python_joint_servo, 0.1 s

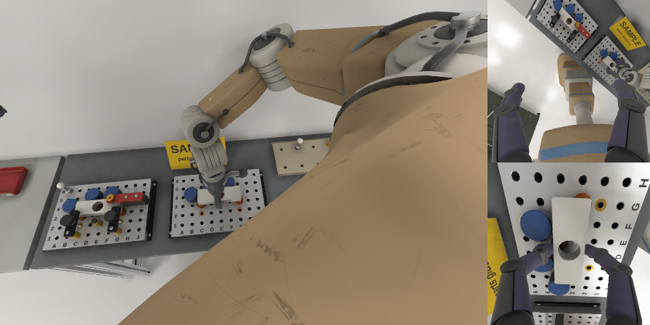R joints 62 26 -105 95 -64 -28 19, 291 -202 60, 0 0 -100, -74 68 0, 38, tips 0 -27 145, 0 27 146. L joints 147 -9 -135 75 -49 68 -94, 402 76 527, 0 0 -100, 0 -100 0, 126, tips 0 75 146, 0 -74 147. Torso joints 671. Base. Head -49 60. Camera 60 -52 724, 33 -37 -87, -75 -66 0
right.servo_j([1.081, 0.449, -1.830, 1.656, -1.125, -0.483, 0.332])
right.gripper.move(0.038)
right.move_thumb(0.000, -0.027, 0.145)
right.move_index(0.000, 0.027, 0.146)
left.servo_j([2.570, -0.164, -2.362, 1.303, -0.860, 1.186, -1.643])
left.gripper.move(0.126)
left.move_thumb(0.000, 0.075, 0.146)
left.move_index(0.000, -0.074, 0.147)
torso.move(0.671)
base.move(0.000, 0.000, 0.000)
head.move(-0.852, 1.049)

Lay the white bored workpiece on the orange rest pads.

right.servo_j([1.072, 0.447, -1.834, 1.641, -1.110, -0.485, 0.316])
right.gripper.move(0.023)
right.move_thumb(0.000, -0.011, 0.141)
right.move_index(0.000, 0.004, 0.138)
